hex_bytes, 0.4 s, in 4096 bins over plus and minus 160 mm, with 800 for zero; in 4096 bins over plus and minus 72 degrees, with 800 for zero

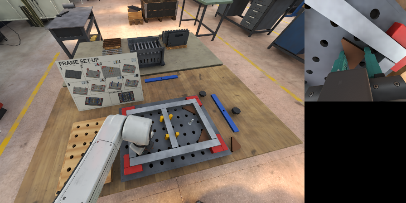R -40 517 104, 0 100 0, -55 0 -84, 40. Base. Head -12 55. Camera 543, 0 82 57, 100 0 0

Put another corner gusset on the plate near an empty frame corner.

7F880180780080080068D800800800800800
